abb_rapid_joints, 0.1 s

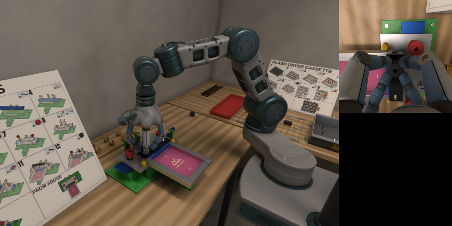R joints 38 -88 28 84 0 68 96, 474 225 125, 0 0 -100, 69 -72 0, 25, tips 0 -23 156, 22 0 156, 0 22 156, -23 0 157. Torso joints 585. Base. Camera 78 683 551, 50 -75 -44, -82 -57 5
MoveAbsJ [38.3,-87.5,28.0,84.0,0.1,68.0,95.5], vmax, fine, tool0;
g_MoveTo 25.4;
Set_thumb [0.0,-22.8,156.2];
Set_index [21.7,0.0,156.5];
Set_middle [0.0,21.7,156.5];
Set_ring [-22.7,0.0,156.9];
Set_torso [585.0];
Set_base [0.0,0.0,0.0];

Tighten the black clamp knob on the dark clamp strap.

MoveAbsJ [38.0,-87.1,27.6,84.5,0.1,68.0,125.2], vmax, fine, tool0;
g_MoveTo 10.8;
Set_thumb [0.0,-11.6,151.1];
Set_index [2.8,0.0,146.6];
Set_middle [2.0,1.8,146.5];
Set_ring [-2.3,0.0,146.9];
